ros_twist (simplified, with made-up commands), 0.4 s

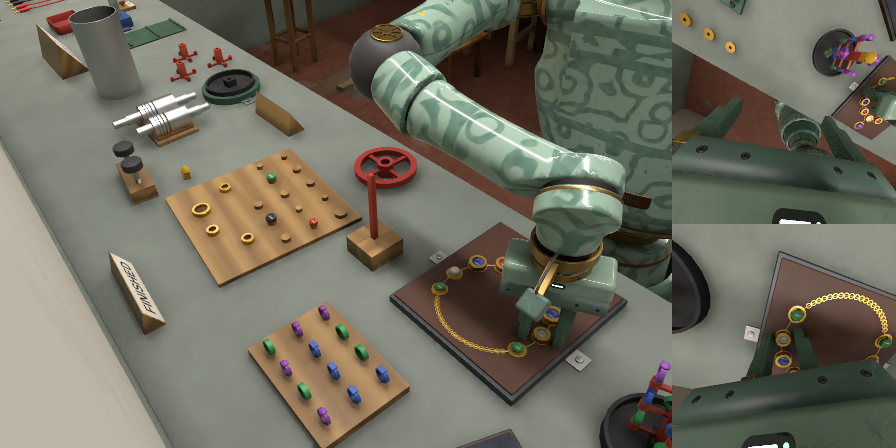R 488 -23 891, 0 0 -100, 22 -98 1, 29. L 457 242 1087, 0 0 -100, 0 -100 0, 110. Base. Camera 944 49 1450, -58 -47 -66, -57 82 -8

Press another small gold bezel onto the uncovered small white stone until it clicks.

right_twist: {linear: {x: -0.001, y: -0.004, z: 0.025}, angular: {x: 0.00, y: 0.00, z: 0.00}}
right_gripper: {position: 0.029}
left_twist: {linear: {x: 0.000, y: 0.000, z: 0.000}, angular: {x: 0.00, y: 0.00, z: 0.00}}
left_gripper: {position: 0.110}
cmd_vel: {linear: {x: 0.000, y: 0.000}, angular: {z: 0.000}}
